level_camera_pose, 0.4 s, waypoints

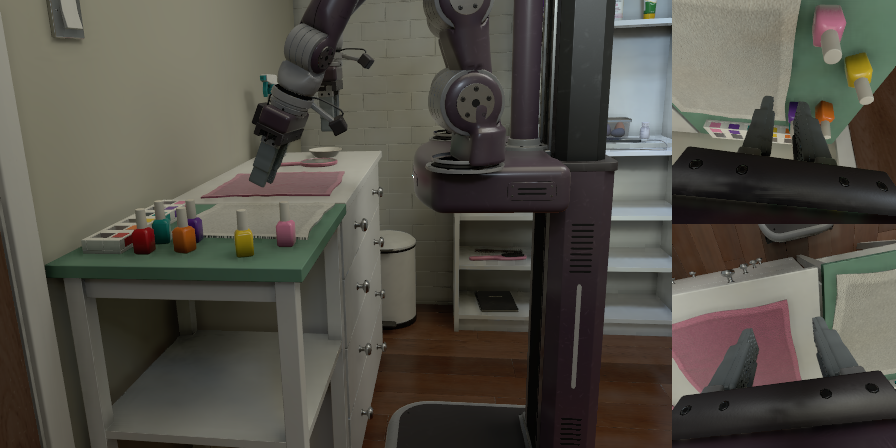R -17 124 1357, 0 100 0, -16 0 -99, 60. L -131 175 1022, -41 90 13, -30 0 -95, 24. Base. Camera 1086, -1 25 97, 100 4 0
R496531589500600500484500401060 L467544506459590513470500405024 B500500500

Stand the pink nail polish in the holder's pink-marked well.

L480545494459590512470499405036
